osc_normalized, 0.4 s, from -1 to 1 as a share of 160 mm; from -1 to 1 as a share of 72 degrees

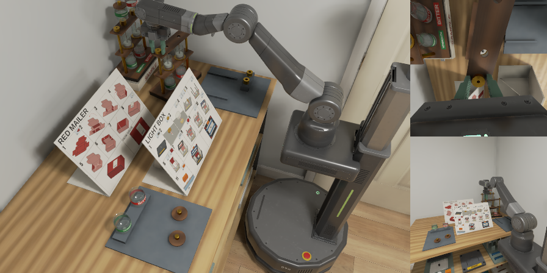R 774 -65 273, 0 0 -100, -100 -7 0, 35. Base. Camera 162 1042 1165, 22 -61 -76, -94 -34 0

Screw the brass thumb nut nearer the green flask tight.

[0.002, 0.001, -0.002, -0.001, 0.001, 0.692, 0.36, 0.000, 0.000, 0.000]
